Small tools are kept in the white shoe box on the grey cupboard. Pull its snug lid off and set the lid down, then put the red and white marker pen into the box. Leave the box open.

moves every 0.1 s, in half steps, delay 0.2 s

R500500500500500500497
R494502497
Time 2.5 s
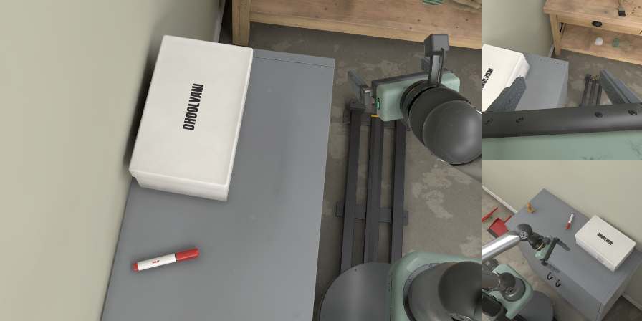C570 R559692359489566575599497517110e639677268

R483504493503498496492
R461508486504496491500
R439514478507494487489
R424520472511490483500
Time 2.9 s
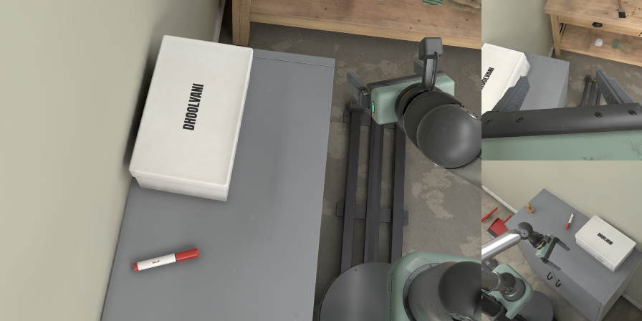C570 R554693357490565576598493518099e636676268

R418526468515488476490
R418530468515486472500
R422534471516486469491
R429536472516488469500
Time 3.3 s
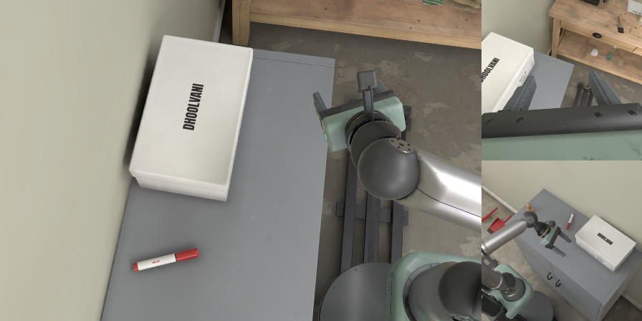C570 R537698351494559581593474525078e625673273

R432538473514488470491
R432542474514488470500
R434544473514490470492
R432548473513490468500
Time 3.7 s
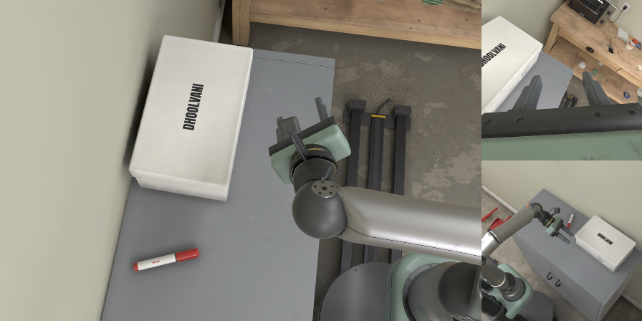C570 R521707345500550586582451529060e610671278

R433550472513490468495
R434550473513492468500
R434552473513492468500
R434554473512492467500
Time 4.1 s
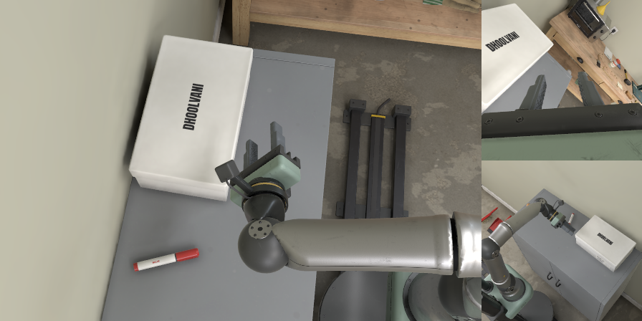C570 R506718339505541591565429528047e591673283

R436554473512494467500
R437556474512496467500
R438556476512496467500
R439556478509496466500
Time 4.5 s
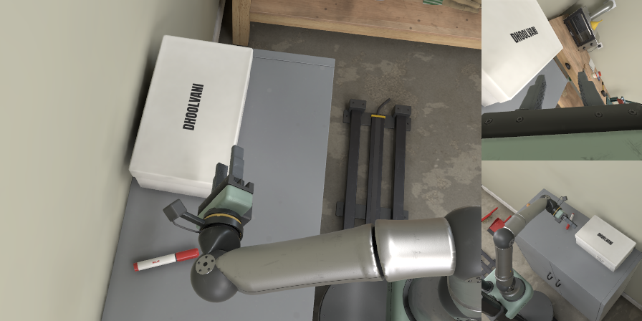C570 R492730334510531594543413524047e570680286

R441556479509496466500
R444560480509496466500
R444564480509498466500
R446566483508500473500
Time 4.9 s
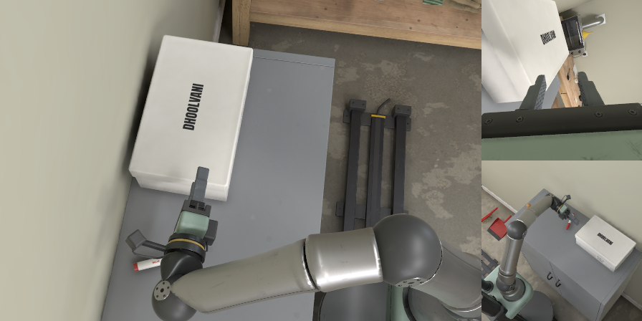C570 R478743329515522596518403519047e551692285

R452568487504500482500
R465554493502500490500
R478536496
R489520497
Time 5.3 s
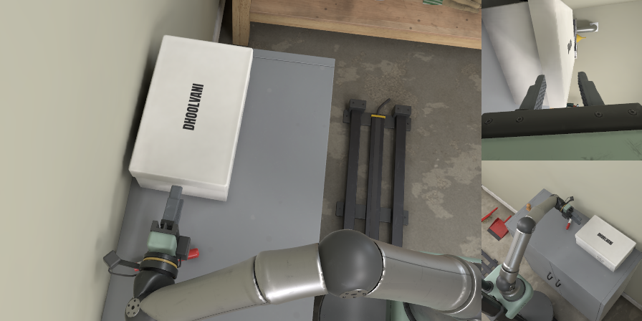C570 R468756326518516597503401515047e537705283

R496508500
hold
hold
R501500502
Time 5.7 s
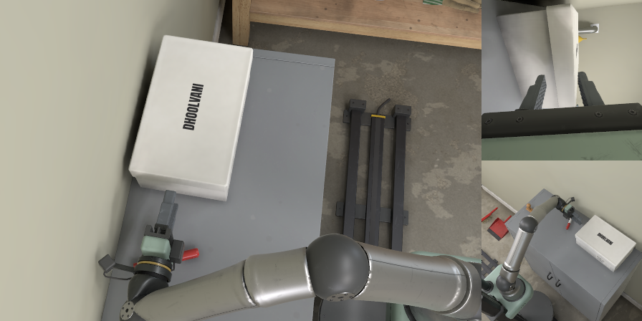C570 R467759326518516597503401515047e535708283

R504500512
R509500525500498500500
R511500535
R510500540
R506500533
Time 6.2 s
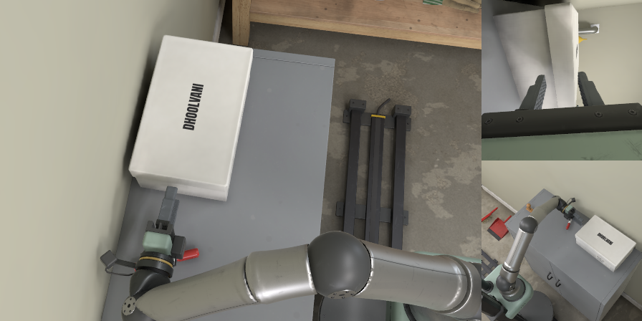C570 R468759330517516597502401515047e536706285

R505500522
R502498508
R500496500
R499488498496500502500
